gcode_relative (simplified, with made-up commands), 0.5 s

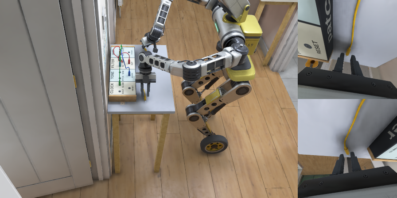R 493 -133 34, 24 -44 -87, 88 48 0, 20. L 516 277 35, -1 50 -87, -100 -1 0, 20. Base. Camera 636 1367 1293, -8 -64 -76, -100 6 6

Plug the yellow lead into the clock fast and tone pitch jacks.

T1 G91 G1 X0.6 Y-1.1 Z-18.2 A0.0 B0.0 C-0.4 S20.3
T2 G91 G1 X-0.3 Y0.5 Z-17.9 A0.0 B0.0 C0.5 S20.5
